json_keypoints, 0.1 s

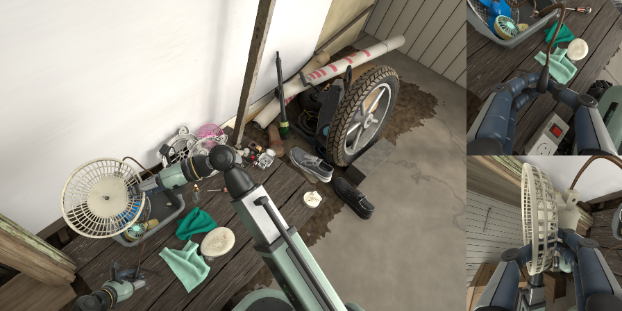R 631 -1 665, 44 82 -36, 26 -50 -83, 0, tips 0 6 138, 12 20 149, -12 16 149. L 558 108 329, 20 -54 -82, -73 -63 24, 2, tips 0 9 143, 12 -14 147, -12 -6 144. Camera 250 83 1340, 36 -43 -82, -68 -72 8
{"right": {"points": [577.9, -99.8, 708.1, 628.5, 4.0, 673.7, 633.6, -6.0, 657.2], "thumb": [0.0, 6.5, 138.3], "index": [11.5, 19.5, 149.4], "middle": [-11.5, 16.3, 148.9]}, "left": {"points": [534.4, 173.0, 427.3, 549.8, 101.0, 331.9, 566.1, 115.1, 326.5], "thumb": [0.0, 9.3, 143.0], "index": [11.5, -13.7, 146.5], "middle": [-11.5, -6.3, 143.5]}}

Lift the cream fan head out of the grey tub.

{"right": {"points": [581.0, -97.7, 683.8, 624.8, 11.0, 655.9, 633.2, 1.7, 640.3], "thumb": [0.0, 25.9, 123.3], "index": [11.5, -17.3, 130.4], "middle": [-11.5, -17.1, 131.6]}, "left": {"points": [528.3, 174.7, 398.9, 540.0, 123.1, 290.7, 554.6, 136.4, 287.8], "thumb": [0.0, -20.4, 123.1], "index": [11.5, 14.3, 132.6], "middle": [-11.5, 12.7, 132.6]}}
